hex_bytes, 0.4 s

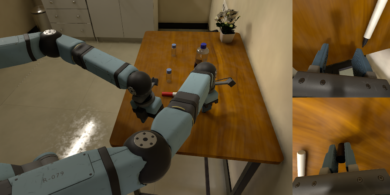R 200 609 574, 14 99 5, 37 0 -93, 17. L -11 576 487, 19 98 0, 85 -16 -51, 52. Camera 642, -4 69 72, 100 5 0

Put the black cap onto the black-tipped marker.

82F9BC5F794796F7DFFFB80480C805800800800727
